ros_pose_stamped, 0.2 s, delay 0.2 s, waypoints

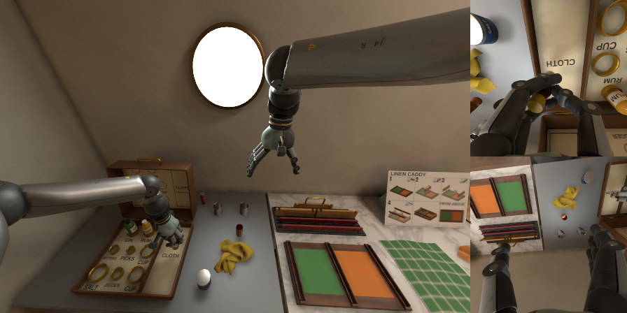R 552 -90 480, 0 0 -100, 0 100 0, 126, tips 0 -75 145, 23 74 147, 0 74 147, -23 74 147. L 502 296 117, 0 -4 -100, 15 99 -4, 23, tips 0 13 141, 23 10 139, 0 -28 148, -23 10 139. Base. Head 3 33. Camera 145 7 786, 84 5 -54, 6 -100 0
right_pose: {position: {x: 0.5524, y: -0.0904, z: 0.4795}, orientation: {x: 0.000, y: -1.000, z: 0.001, w: 0.001}}
right_gripper: {position: 0.1261}
right_thumb: {thumb_x: 0.0000, thumb_y: -0.0753, thumb_z: 0.1451}
right_index: {index_x: 0.0230, index_y: 0.0736, index_z: 0.1467}
right_middle: {middle_x: 0.0000, middle_y: 0.0736, middle_z: 0.1467}
right_ring: {ring_x: -0.0230, ring_y: 0.0736, ring_z: 0.1467}
left_pose: {position: {x: 0.5016, y: 0.2963, z: 0.1167}, orientation: {x: 0.077, y: 0.997, z: -0.022, w: 0.003}}
left_gripper: {position: 0.0227}
left_thumb: {thumb_x: 0.0000, thumb_y: 0.0125, thumb_z: 0.1413}
left_index: {index_x: 0.0230, index_y: 0.0103, index_z: 0.1389}
left_middle: {middle_x: 0.0000, middle_y: -0.0279, middle_z: 0.1482}
left_ring: {ring_x: -0.0230, ring_y: 0.0103, ring_z: 0.1391}
base: {forward: 0.0000, left: 0.0000, turn_left: 0.000}
head: {pan: 0.058, tilt: 0.569}

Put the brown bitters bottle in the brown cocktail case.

right_pose: {position: {x: 0.5526, y: -0.0907, z: 0.4794}, orientation: {x: 0.000, y: -1.000, z: 0.000, w: 0.000}}
left_pose: {position: {x: 0.4998, y: 0.3997, z: 0.1168}, orientation: {x: 0.073, y: 0.997, z: -0.002, w: 0.004}}
left_gripper: {position: 0.0085}
left_thumb: {thumb_x: 0.0000, thumb_y: -0.0045, thumb_z: 0.1343}
left_index: {index_x: 0.0230, index_y: 0.0098, index_z: 0.1397}
left_middle: {middle_x: 0.0000, middle_y: 0.0066, middle_z: 0.1347}
left_ring: {ring_x: -0.0230, ring_y: 0.0101, ring_z: 0.1390}
base: {forward: 0.0004, left: -0.0004, turn_left: 0.000}
